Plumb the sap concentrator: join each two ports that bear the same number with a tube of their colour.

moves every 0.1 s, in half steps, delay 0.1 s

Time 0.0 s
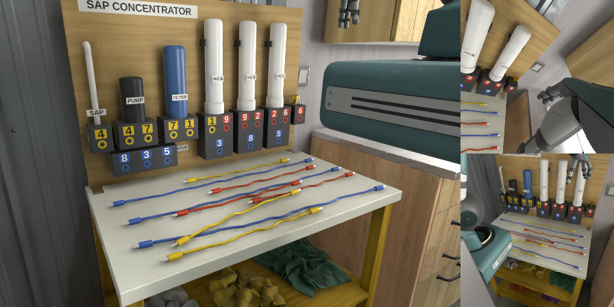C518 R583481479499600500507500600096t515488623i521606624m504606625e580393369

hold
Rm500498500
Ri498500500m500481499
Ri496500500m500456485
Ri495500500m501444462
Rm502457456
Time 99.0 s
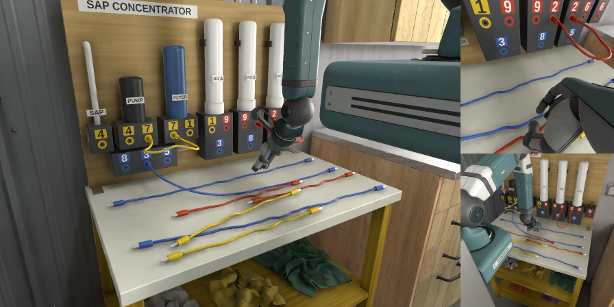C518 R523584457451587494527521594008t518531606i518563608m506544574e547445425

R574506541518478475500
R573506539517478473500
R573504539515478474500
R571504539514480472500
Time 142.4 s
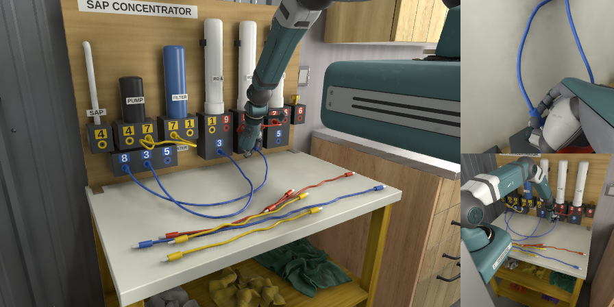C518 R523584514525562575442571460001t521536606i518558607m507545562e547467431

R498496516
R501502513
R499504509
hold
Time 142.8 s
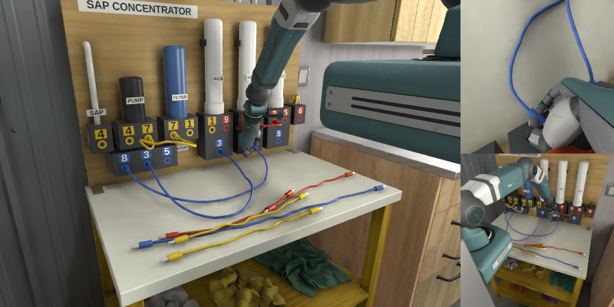C518 R523584516525561575442572461000t521536605i518558608m507545562e547469431

R500498504
hold
hold
hold
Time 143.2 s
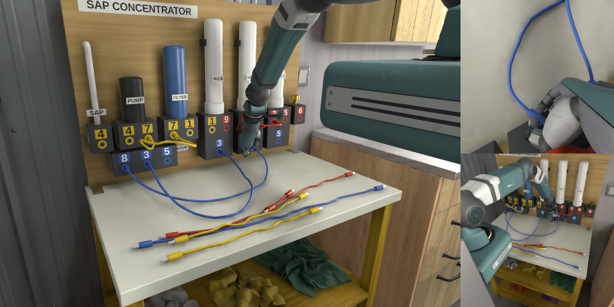C518 R523584516525561575442572461000t521536606i518558608m507545562e547469431

hold
hold
hold
hold
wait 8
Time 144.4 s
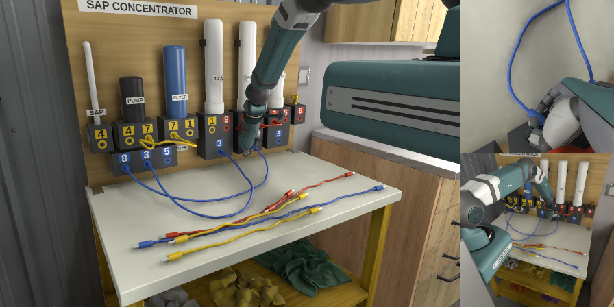C518 R523584516525561575442572461000t521536606i518558608m507545562e547469431

hold
hold
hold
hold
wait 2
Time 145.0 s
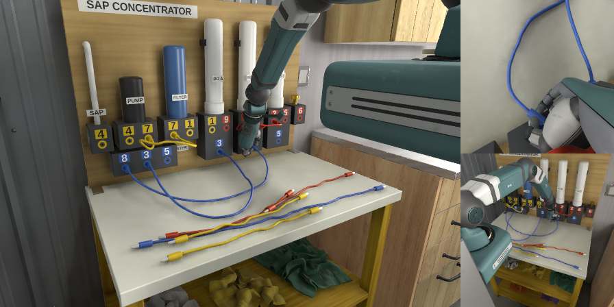C518 R522584516525561575442572461000t521536606i518558608m507545562e547469431

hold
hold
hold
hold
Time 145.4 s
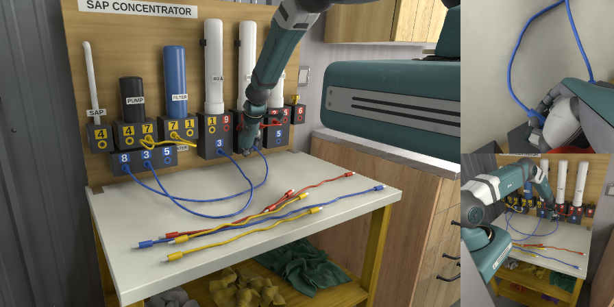C518 R523584516525561575442572461000t521536606i518558608m507545562e547469431

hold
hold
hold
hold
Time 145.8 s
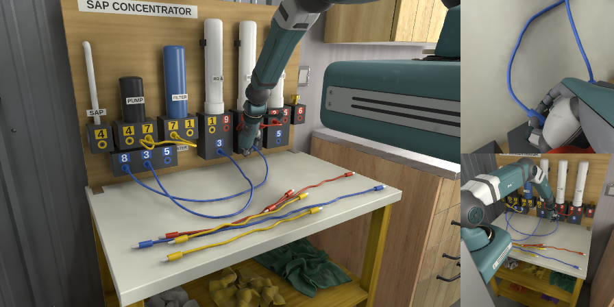C518 R523584516525561575442572461000t521536606i518558608m507545562e547469431

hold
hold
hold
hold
